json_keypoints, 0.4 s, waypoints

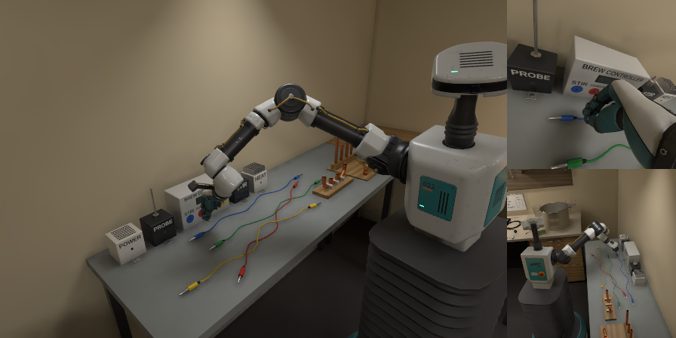R 483 -566 82, 19 -14 -97, -25 -96 9, 0, tips 15 42 124, 23 50 125, 6 50 125, -10 40 65, -22 39 59. Base. Camera 875 294 661, -52 -75 -40, -81 59 -4
{"arm": {"points": [460.3, -549.1, 198.5, 485.6, -555.9, 81.0, 480.6, -575.2, 82.8], "thumb": [15.0, 41.7, 123.9], "index": [23.3, 49.7, 125.1], "middle": [6.5, 49.9, 124.9], "ring": [-9.7, 40.5, 64.5], "little": [-21.6, 39.4, 58.9]}, "base": [0.0, 0.0, 0.000]}

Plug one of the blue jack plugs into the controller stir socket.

{"arm": {"points": [446.6, -544.2, 184.6, 481.0, -545.1, 66.9, 477.8, -594.4, 77.1], "thumb": [15.1, 20.3, 124.3], "index": [25.0, 69.3, 126.1], "middle": [6.7, 73.8, 125.5], "ring": [-9.6, 39.8, 64.5], "little": [-20.7, 39.4, 58.9]}, "base": [0.0, 0.1, 0.000]}
